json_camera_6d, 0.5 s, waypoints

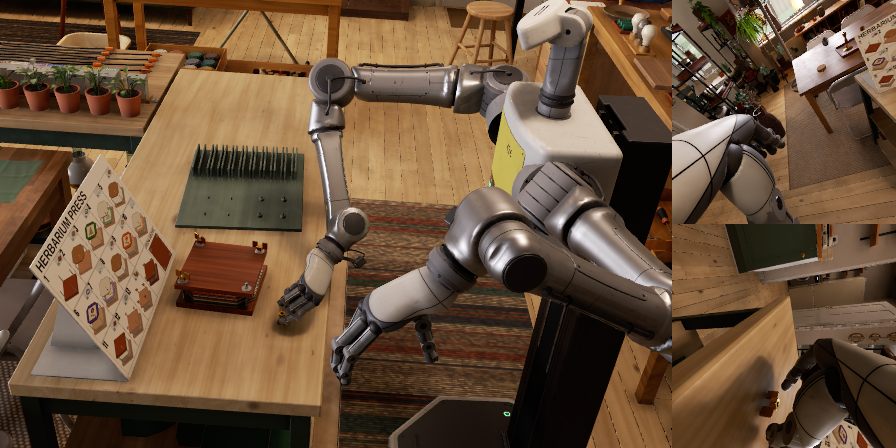R -112 186 1659, -75 57 33, 1 52 -86, 28, tips 14 20 134, 16 82 135, 7 47 80, -11 43 71. L 65 173 1008, -5 83 56, 96 -10 25, 104, tips 9 10 133, 25 -112 135, 6 -113 135, -11 -113 131. Base. Camera 1107, 6 -83 -55
{"right": {"position": [-0.112, 0.186, 1.659], "rotation": [0.658, 0.640, 0.397, 0.015, 0.516, -0.856], "gripper": 0.028, "thumb": [0.014, 0.020, 0.134], "index": [0.016, 0.082, 0.135], "middle": [0.007, 0.047, 0.080], "ring": [-0.011, 0.043, 0.071]}, "left": {"position": [0.065, 0.173, 1.008], "rotation": [-0.261, -0.551, 0.793, 0.964, -0.103, 0.245], "gripper": 0.104, "thumb": [0.009, 0.010, 0.133], "index": [0.025, -0.112, 0.135], "middle": [0.006, -0.113, 0.135], "ring": [-0.011, -0.113, 0.131]}, "base": [0.000, 0.000, 0.000]}

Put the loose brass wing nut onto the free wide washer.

{"right": {"position": [-0.112, 0.177, 1.645], "rotation": [0.613, 0.751, 0.245, -0.265, 0.487, -0.832], "gripper": 0.028, "thumb": [0.013, 0.021, 0.134], "index": [0.016, 0.082, 0.135], "middle": [0.007, 0.047, 0.080], "ring": [-0.011, 0.044, 0.071]}, "left": {"position": [0.065, 0.174, 1.008], "rotation": [-0.261, -0.551, 0.793, 0.964, -0.103, 0.246], "gripper": 0.104, "thumb": [0.009, 0.010, 0.133], "index": [0.025, -0.112, 0.135], "middle": [0.006, -0.113, 0.135], "ring": [-0.011, -0.113, 0.131]}, "base": [0.000, 0.000, 0.000]}
